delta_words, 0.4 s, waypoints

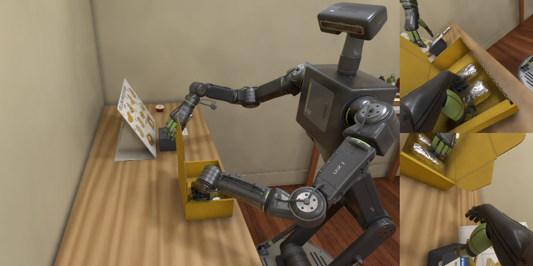R -90 638 1198, -31 94 15, -43 0 -90, 78, tips 15 1 125, 21 94 125, 4 93 126, -13 94 122, -27 93 108. L 42 748 855, 0 100 1, 16 1 -99, 44, tips 15 -14 124, 21 -73 125, 4 -72 126, -13 -74 121, -27 -69 109. Base. Camera 1565, 1 47 88, 100 -2 0

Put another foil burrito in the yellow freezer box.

R right 0 open 7t500496500i500503500m500504500r500503500l500505498 L right 1 up 7 near 1 tipaway 0 open 21t500509500i500487500m500486500r500490500l500485500 B500500500
